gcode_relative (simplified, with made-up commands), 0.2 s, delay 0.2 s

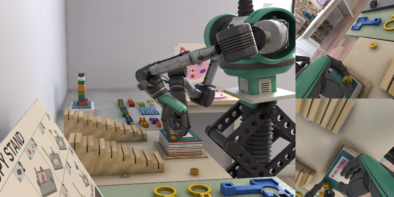R 365 156 94, 14 93 -35, 0 -35 -94, 14, tips 15 32 124, 21 61 125, 4 62 125, -13 62 121, -28 64 110. L 387 250 77, 0 0 -100, 89 -45 0, 20, tips 17 -29 124, 24 -64 125, 6 -65 125, -9 -42 56, -22 -42 51. Base. Camera 663 1334 391, -17 -97 -17, -99 17 1

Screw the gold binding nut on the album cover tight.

T1 G91 G1 X0.0 Y0.0 Z0.0 A0.0 B0.0 C0.0 S18.0
T2 G91 G1 X-0.8 Y1.0 Z0.3 A0.0 B0.2 C21.8 S31.3
T2 M100 (thumb) -1.3 4.9 0.0
T2 M100 (index) 0.0 -5.2 1.1
T2 M100 (middle) 0.2 -1.6 0.0
T2 M100 (ring) -1.1 0.8 4.2
T2 M100 (little) -0.5 1.5 3.5
